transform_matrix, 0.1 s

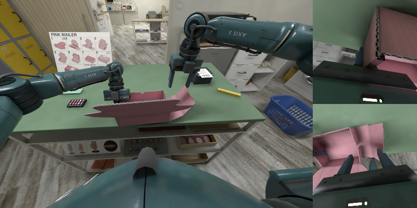R 483 -133 1021, 0 10 -100, 7 -99 -10, 70. L 445 147 887, -55 -2 -83, 3 -100 0, 9. Base. Head -4 45. Camera 109 -6 1286, 70 -5 -71, -7 -100 0
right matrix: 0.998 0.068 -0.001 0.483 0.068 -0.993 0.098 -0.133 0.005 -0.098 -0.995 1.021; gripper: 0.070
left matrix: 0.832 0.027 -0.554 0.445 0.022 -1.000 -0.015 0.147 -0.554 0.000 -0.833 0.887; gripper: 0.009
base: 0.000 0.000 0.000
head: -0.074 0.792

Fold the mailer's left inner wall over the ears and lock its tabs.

right matrix: 0.998 0.066 -0.008 0.487 0.067 -0.989 0.133 -0.179 0.001 -0.133 -0.991 1.015
left matrix: 0.806 0.022 -0.592 0.442 0.020 -1.000 -0.010 0.147 -0.592 -0.003 -0.806 0.881; gripper: 0.000
